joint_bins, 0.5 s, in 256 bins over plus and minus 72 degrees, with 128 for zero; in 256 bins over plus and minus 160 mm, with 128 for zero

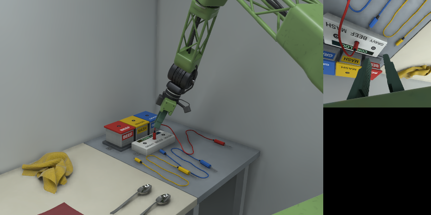R joints 5 58 96 58 24 61, 972 0 125, 25 32 -91, -86 50 -6, 28. Torso joints 865. Base. Camera -143 628 662, 81 -48 -34, -50 -87 3

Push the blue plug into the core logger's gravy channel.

133 129 139 195 136 87 75 128 128 128 128
